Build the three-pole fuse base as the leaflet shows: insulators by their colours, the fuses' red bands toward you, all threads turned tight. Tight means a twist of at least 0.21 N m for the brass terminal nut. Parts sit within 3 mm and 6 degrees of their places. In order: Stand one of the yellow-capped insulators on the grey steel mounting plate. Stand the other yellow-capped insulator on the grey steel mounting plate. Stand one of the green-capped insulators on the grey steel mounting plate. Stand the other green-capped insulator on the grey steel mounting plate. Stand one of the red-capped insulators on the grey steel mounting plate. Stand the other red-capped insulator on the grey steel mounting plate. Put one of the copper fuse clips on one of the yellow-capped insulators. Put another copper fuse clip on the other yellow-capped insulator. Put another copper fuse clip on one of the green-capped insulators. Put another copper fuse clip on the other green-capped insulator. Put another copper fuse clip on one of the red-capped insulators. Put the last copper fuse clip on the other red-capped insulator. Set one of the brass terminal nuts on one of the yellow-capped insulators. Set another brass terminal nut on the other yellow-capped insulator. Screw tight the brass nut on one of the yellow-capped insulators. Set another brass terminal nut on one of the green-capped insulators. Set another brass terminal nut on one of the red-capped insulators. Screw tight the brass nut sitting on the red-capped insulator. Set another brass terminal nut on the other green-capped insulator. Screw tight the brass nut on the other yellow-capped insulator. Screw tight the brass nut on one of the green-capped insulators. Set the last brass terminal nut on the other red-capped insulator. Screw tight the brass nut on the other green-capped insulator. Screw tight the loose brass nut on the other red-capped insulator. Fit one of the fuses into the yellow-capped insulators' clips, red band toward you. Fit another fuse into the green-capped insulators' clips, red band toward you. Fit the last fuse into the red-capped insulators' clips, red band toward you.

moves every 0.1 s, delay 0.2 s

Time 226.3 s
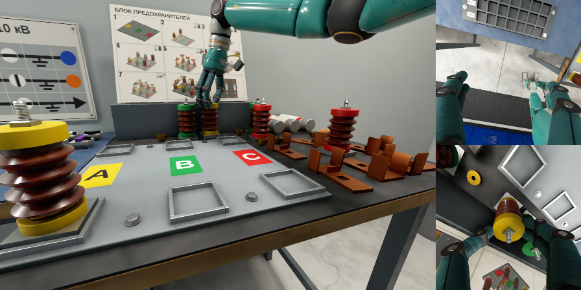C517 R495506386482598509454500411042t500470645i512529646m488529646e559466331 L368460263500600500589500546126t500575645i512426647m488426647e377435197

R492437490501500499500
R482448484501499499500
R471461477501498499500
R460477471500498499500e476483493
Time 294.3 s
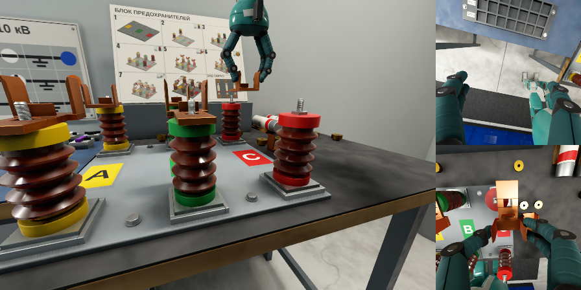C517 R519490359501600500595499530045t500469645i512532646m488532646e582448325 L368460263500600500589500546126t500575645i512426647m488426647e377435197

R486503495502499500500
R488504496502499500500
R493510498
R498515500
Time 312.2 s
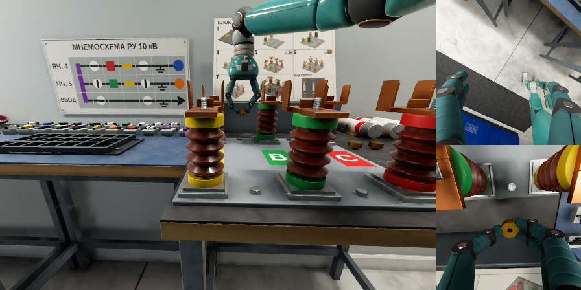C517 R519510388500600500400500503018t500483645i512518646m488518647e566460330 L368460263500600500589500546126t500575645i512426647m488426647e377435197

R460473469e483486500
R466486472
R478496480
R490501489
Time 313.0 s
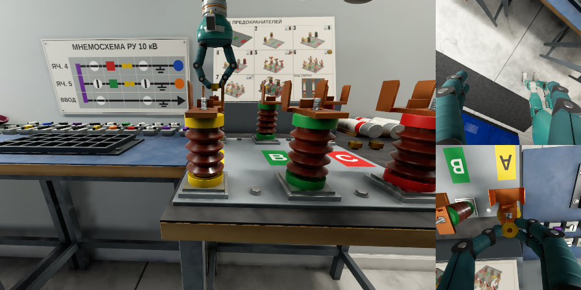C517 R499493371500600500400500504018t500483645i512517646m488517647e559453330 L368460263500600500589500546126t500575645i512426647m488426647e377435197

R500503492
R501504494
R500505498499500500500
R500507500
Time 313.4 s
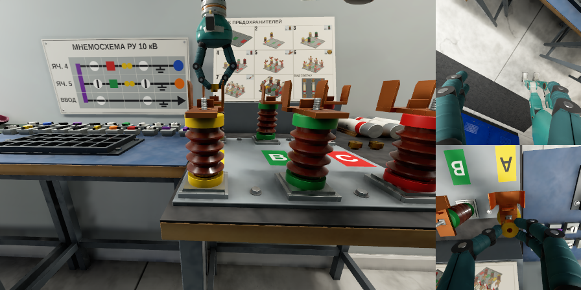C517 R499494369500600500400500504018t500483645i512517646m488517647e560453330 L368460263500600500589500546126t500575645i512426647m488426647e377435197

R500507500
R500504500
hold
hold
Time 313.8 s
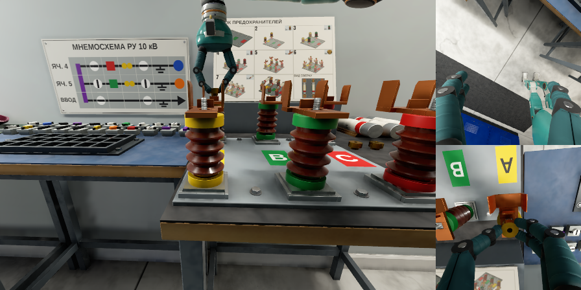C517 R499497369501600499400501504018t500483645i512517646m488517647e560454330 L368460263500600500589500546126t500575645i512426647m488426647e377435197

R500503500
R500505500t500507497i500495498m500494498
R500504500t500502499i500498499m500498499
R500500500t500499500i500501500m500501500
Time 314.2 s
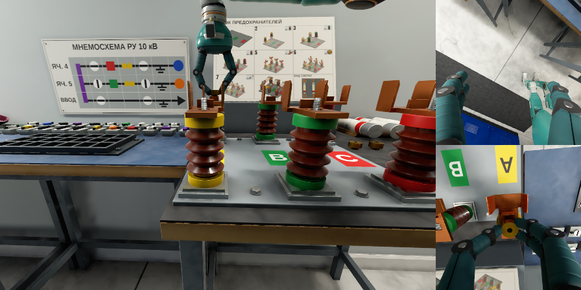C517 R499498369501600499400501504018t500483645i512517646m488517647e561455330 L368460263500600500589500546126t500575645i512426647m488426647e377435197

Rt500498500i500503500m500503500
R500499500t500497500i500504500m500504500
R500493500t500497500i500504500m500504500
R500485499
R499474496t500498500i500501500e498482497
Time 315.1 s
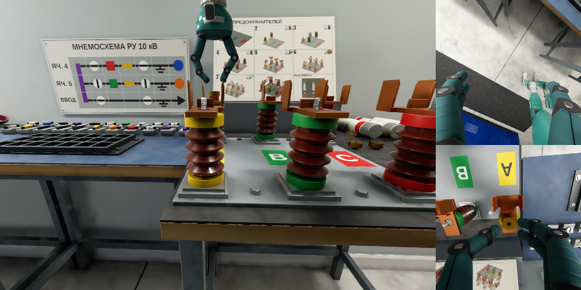C517 R499488367500600499400500504028t500477645i512522646m488523647e560447329 L368460263500600500589500546126t500575645i512426647m488426647e377435197

Re501498499
R500500500
hold
hold
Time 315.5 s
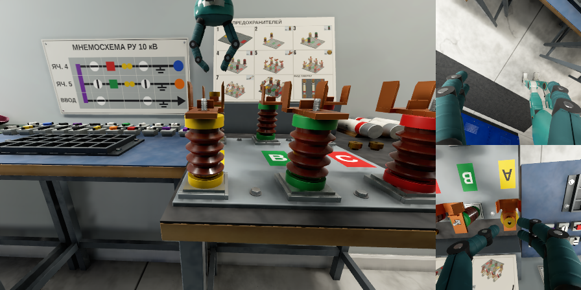C517 R499483365500600499400500504029t500477645i512522646m488523647e561442328 L368460264500600500589500546126t500575645i512426647m488426647e377435197

hold
B500498498
B500494494
B500489488
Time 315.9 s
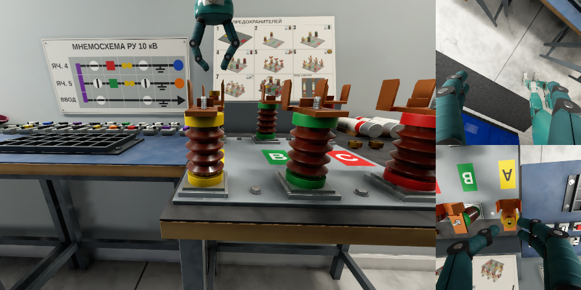C517 R499483365500600499400501504029t500477645i512522646m488523647e560442328 L368459264500600500589500546126t500575645i512426647m488426647e377435198

B501483481
B501478475
B501473471
B500469467
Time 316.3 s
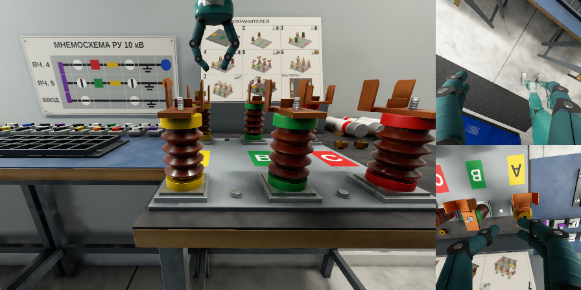C517 R499483365501600499400501504029t500477645i512522646m488523647e558442328 L368460263500600500589500546126t500575645i512426647m488426647e376435196

B500467464
B500466462
B500465462
B500465463
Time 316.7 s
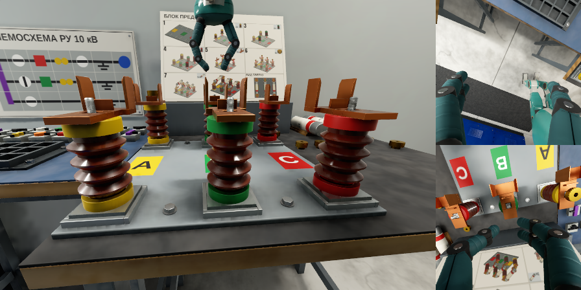C517 R499483365500600499400500504029t500477645i512522646m488523647e557442328 L368459264500600500589500546126t500575645i512426647m488426647e375435195

B501467464
B501470466
B500473470
B500477475
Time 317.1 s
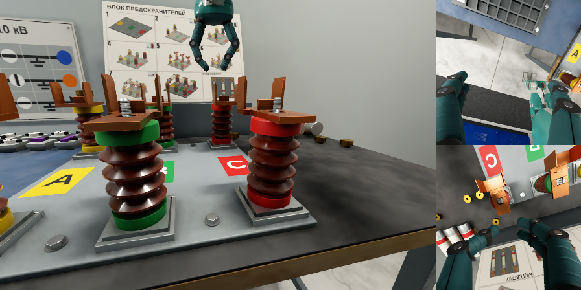C517 R499483365500600499400500504029t500476645i512522646m488523647e557442328 L368459264500600500589500546126t500575645i512426647m488426647e375435195

B500482480
B501488487
B501494493
hold
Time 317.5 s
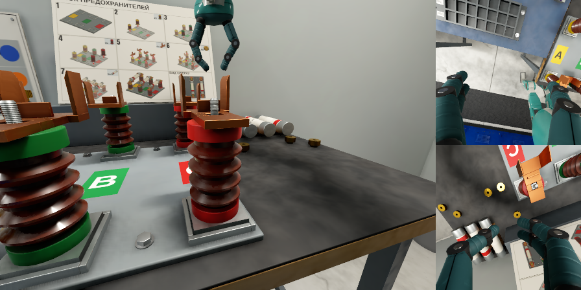C517 R499483365500600499400500504029t500476645i512522646m488523647e559442328 L368459264500600500589500546126t500575645i512426647m488426647e376435196

hold
hold
hold
hold
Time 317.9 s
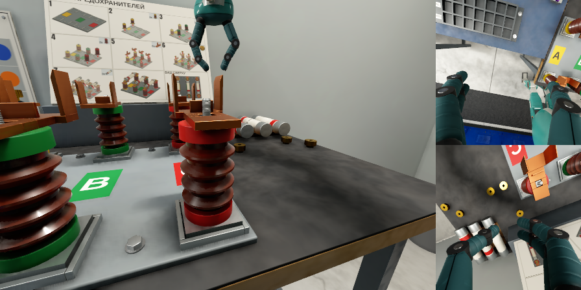C517 R499483365500600499400501504029t500476645i512522646m488523647e561442328 L368459263500600500589500546126t500575645i512426647m488426647e377435198

hold
hold
R502508496500493500500
R505517492500485500500t500498500i500502500m500502500
R509531487500474501500
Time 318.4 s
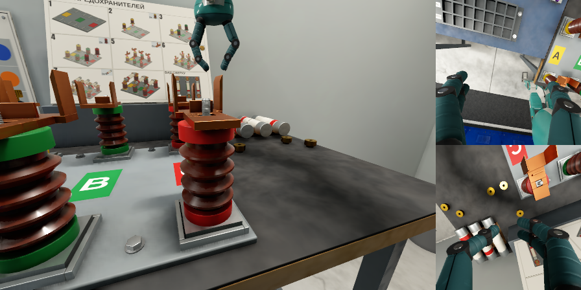C517 R499483365501600499400501504029t500476645i512522646m488523647e560442328 L368459264500600500589500546126t500575645i512426647m488426647e377435198

R511542482500463501500
R512548478500459500500
R510548477500461500500
R503549477500469500500
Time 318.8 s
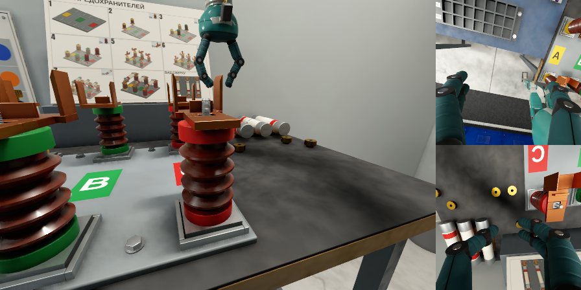C517 R503496359500600500406500467032t500475645i512524646m488524647e569448328 L368459264500600500589500546126t500575645i512426647m488426647e377435198

R496548478500479500500
R492536484500490500500
R492521490
R495509495
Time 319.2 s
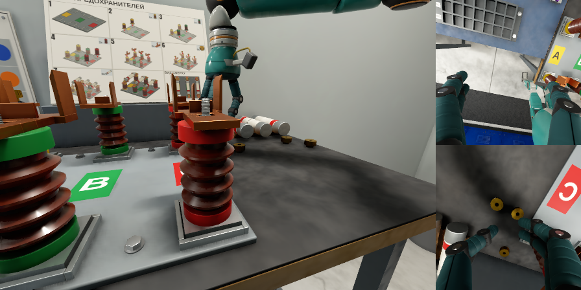C517 R504517349500600500431500428032t500475645i512524646m488524647e576457328 L368459264500600500589500546126t500575645i512426647m488426647e377435198

hold
hold
hold
R500508499 L506503508t500492500i500509500m500509500
R501516497t500504500i500497500m500496500 L513507519t500488500i500512500m500512500
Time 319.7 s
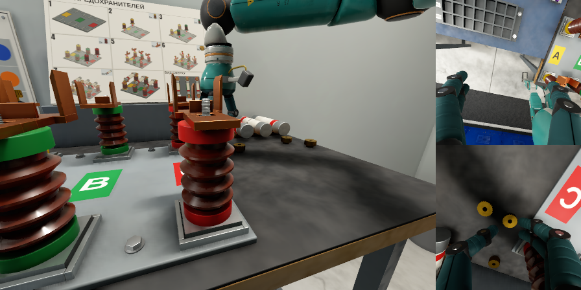C517 R502523346500600500433500426032t500475645i512524646m488524647e574459329 L368459264500600500589500546126t500575645i512426647m488426647e377435198

R501517497t500505500i500496500m500495500e500502500 L523512534t500489500i500511500m500511500
R500513499t500505500m500495500e500500500 L532516546t500491499i500511499m500511499
R500508501t500505500i500496500m500495500e498504501 L536519551t500493500i500511500m500511500
Rt500505500i500496500m500495500e499505501 L537520553t500494500i500511500m500511500
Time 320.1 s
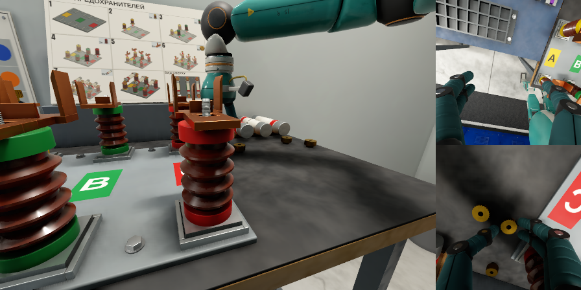C517 R502528345500600500433500426028t500477645i512522646m488522647e575461329 L373462272500600500589500546110t500565646i512437647m488437647e377435204

Rt500505500m500495500 L537518554t500494500i500512500m500512500
Rt500499500i500496501m500500499 L537518553t500493500i500512500m500512500
Rt500503499i500499500m500497499 L538520553t500493500i500512500m500512500e524502548
Rt500507497i500496498m500495498 L537522553t500492500i500512500m500512500
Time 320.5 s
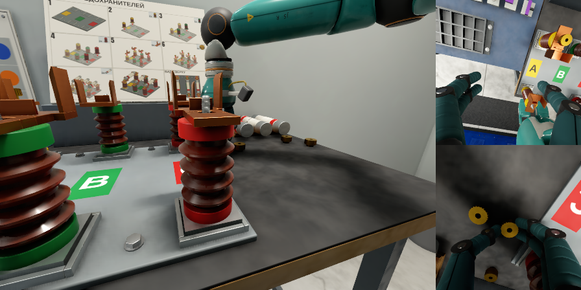C517 R502529345500600500433500426020t500481646i512519646m488518647e574461329 L389470295500600499589500546090t500557646i512449647m488449647e382435225

Rt500510496i500496497m500493498 L535524550t500491500i500512500m500512500
Rt500508497i500496498m500495498 L531529544t500491500i500512500m500512500
Rm500494499 L521526530t500491500i500512500m500512500
Ri500495499 L510522515t500491500i500505500m500505500
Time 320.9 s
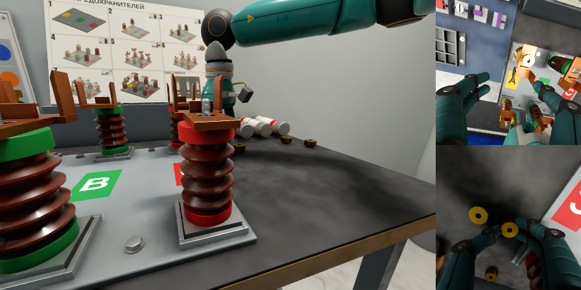C517 R502530345500600500432500426018t500482645i512518646m488518646e574462329 L405480318500600499589500546067t500548646i512463647m488463647e394438246

L504512505t500489500i500505500m500505500
Lt500488500i500504500m500504500
L500500500t500488500
Lt500497499i500504499m500504499
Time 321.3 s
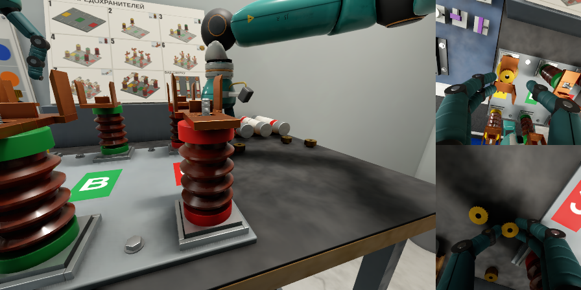C517 R502530345500600500432500426018t500483645i512518646m488518647e575461329 L411489327500600500589500546047t500537646i512473647m488473647e400443254

Lt500496500i500501500m500501500
R500499500 Lt500497499i500502499m500502499
R501494500500498500500 L499505500t500497500i500499500m500499500
R503486499500494500500 L499511501i500502500m500502500
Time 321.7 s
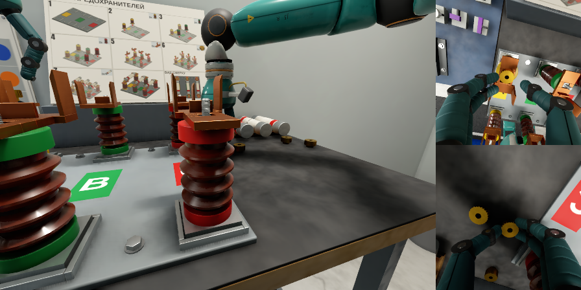C517 R502530345500600500432500426018t500483645i512518646m488518647e575461329 L411489327500600500589500546034t500528645i512477646m488477646e400443254

R506474495500487501500 L498514501t500495498i500505499m500505499
R506464489500481501500 L499512501500500499500t500496500i500504500m500504500
R497459477500482501500t500508498i500494498m500493497 L499508500500501499500t500496500i500504500m500504500
R486458468499487500500t500509497i500493498m500492497 L499504500500506500500t500498501i500503501m500503501
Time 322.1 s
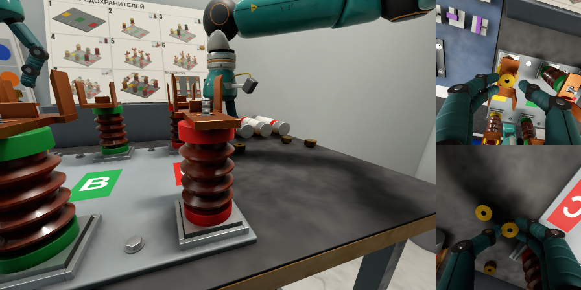C517 R504524344499600500440499420018t500483645i512518646m488518647e577459328 L411493327500600500589500546029t500525645i512478646m488478646e399445254

R479459466500490499500 L500501500500523500500t500497501i500504501m500499501
R475462467500489499500 L500500500500539500500t500496500
R466470463500481499500e464484504 L500500500501546499500t500495500
R457475457500474499500 L500500500500547499500t500498499i500502499m500504499
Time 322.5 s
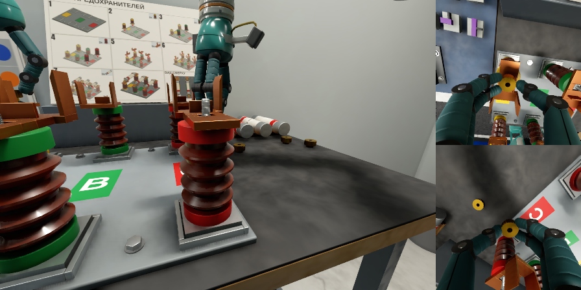C517 R499506333499600500459499409018t500483645i512518646m488517647e574452328 L410495327500600500595500532022t500521645i512482647m488481647e399446254

R453474456500469499500 L499500499500547500500t500496498i500505498m500508498
R453471458500467500500 L499501499500548500500t500494497i500506497
R452474457500465500500 L499500499500548500500t500493497
R451481455500463499500 L499500499500548500500t500492497i500505498
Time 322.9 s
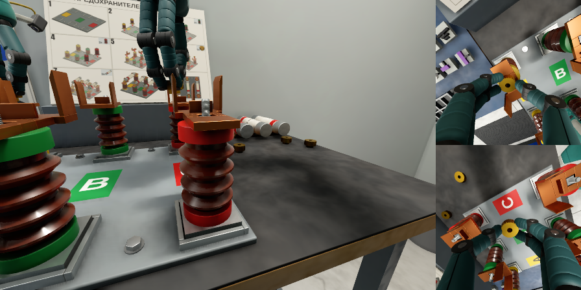C517 R482493315500600500495500400018t500483645i512518646m488517647e555446329 L410495327500600500593499464019t500520646i512484647m488482647e398447254

R450490453500461500500 L499500499501548499500t500491497m500506498
R451496452500461500500e444494477 L499500499501544499500t500493498i500504499m500505499e498498498
R454492453500463500500e449483470 L499500500500526500500t500498500i500501500m500502500
R458486456500466500500e455482467 L500499501500506500500t500501500i500499500m500499500
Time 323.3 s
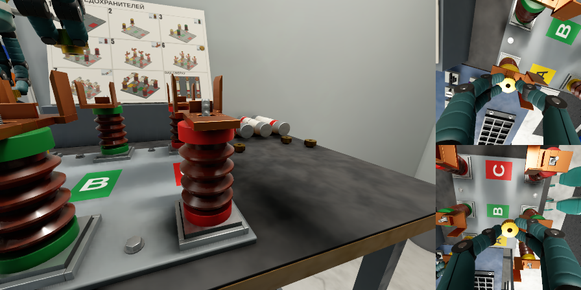C517 R461485296500600500548500413018t500483645i512518646m488517647e528442323 L410495327500600500546500411018t500519645i512486646m488482647e398449254

R467497465500472500500 L500499501t500502500i500497500m500497500
R474512473500478500500 Lt500503500i500496500m500496500
R473521475500479500500
R469523473500477501500 L500499500
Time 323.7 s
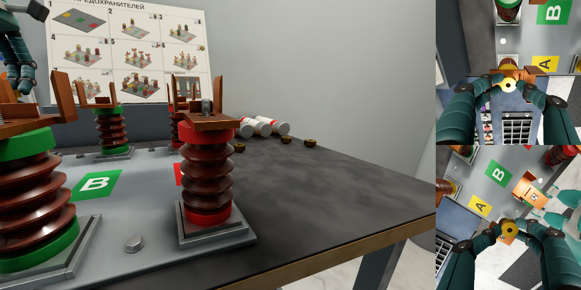C517 R443482277501600500585500447018t500483645i512518646m488517647e508437310 L410495327500600500526500403021t500521645i512484646m488481647e398448254

R473521477500481500500 Lt500501499
R482516485500488500500
R491509493500494501500 Lt500499500i500497500m500499500
Lt500500501
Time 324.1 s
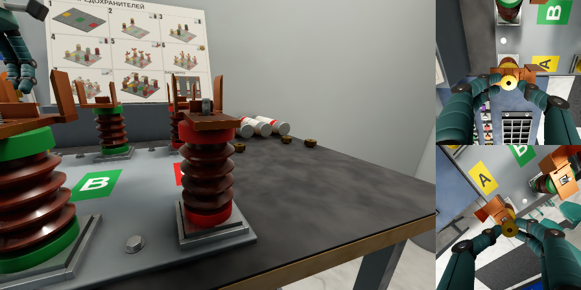C517 R431491266501600501597500476018t500483645i512518646m488517647e496442301 L410495327500600500526500403026t500523645i512481646m488478647e398448254

hold
Li500498500
hold
hold
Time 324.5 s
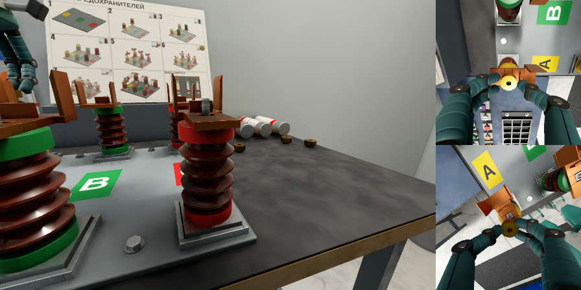C517 R429493264500600501598500481018t500483645i512518646m488517647e494444299 L410495327500600500526500403028t500524646i512478646m488477647e398448254

hold
R499499500
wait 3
R502501504499500500500 L501499499500480501500
R503503507 L502499499500460501500
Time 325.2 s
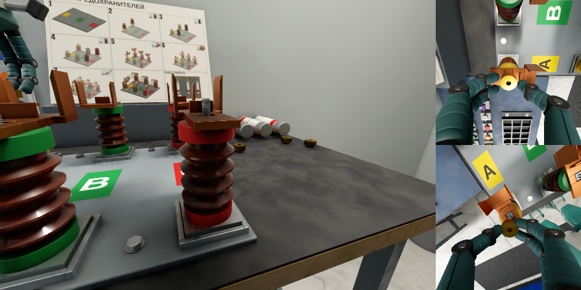C517 R429493264500600501598500481018t500483645i512518646m488517647e494443299 L410495327500600500526500403029t500524646i512478646m488477647e398448254

R502504506 L502499499500453500500
R501505502500500499500 L501500500500453500500
R500506500 L500500500499453500500
R500507500 L500500500499456500500
